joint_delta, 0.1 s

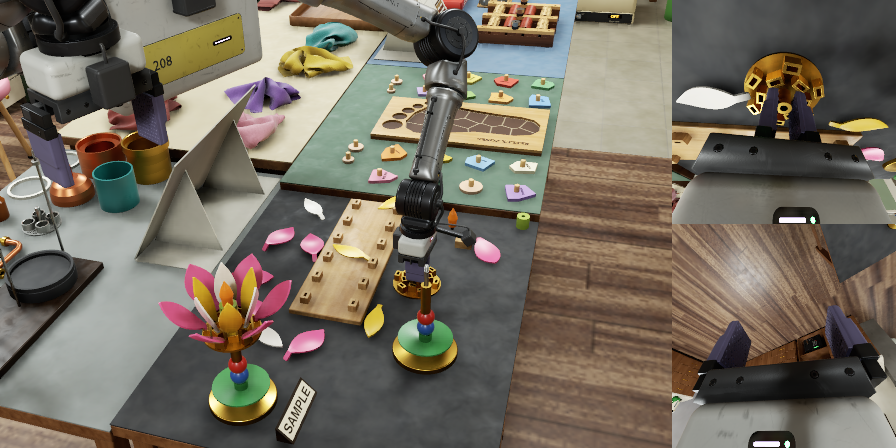R joints 111 64 -86 101 104 -111 39, 469 -390 650, 0 0 -100, 0 100 0, 94. L joints 48 48 -111 96 45 -47 -89, 329 289 33, 0 0 -100, 34 -94 0, 17. Torso joints 553. Base. Camera 1073 -701 975, -58 60 -55, 74 68 -5

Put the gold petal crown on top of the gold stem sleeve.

L501498501501500498501495 B500500500
